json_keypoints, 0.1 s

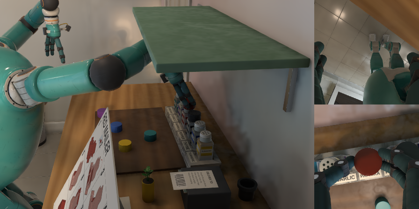R 536 -452 142, 39 -28 -88, -58 -81 0, 34, tips 0 -25 145, 12 25 146, -12 27 146. L 321 197 195, 0 1 -100, 0 -100 -1, 126, tips 0 75 145, 12 -74 147, -12 -74 147. Base. Camera -244 -1289 617, 56 73 -40, 79 -61 0
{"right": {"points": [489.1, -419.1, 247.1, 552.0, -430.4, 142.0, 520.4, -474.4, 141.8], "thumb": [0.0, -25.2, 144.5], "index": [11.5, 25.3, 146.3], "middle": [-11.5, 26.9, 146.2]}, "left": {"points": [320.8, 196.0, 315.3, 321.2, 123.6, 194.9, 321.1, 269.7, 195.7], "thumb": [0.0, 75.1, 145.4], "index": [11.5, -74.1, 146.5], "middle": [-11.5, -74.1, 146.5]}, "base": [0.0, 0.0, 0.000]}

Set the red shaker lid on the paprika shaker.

{"right": {"points": [488.5, -419.9, 238.1, 547.0, -437.2, 132.9, 524.2, -469.1, 132.8], "thumb": [0.0, -3.8, 136.4], "index": [11.5, 7.2, 141.0], "middle": [-11.5, 6.9, 140.2]}, "left": {"points": [320.9, 195.9, 315.3, 321.3, 123.6, 194.9, 321.2, 269.7, 195.7]}, "base": [-0.1, -0.1, 0.000]}
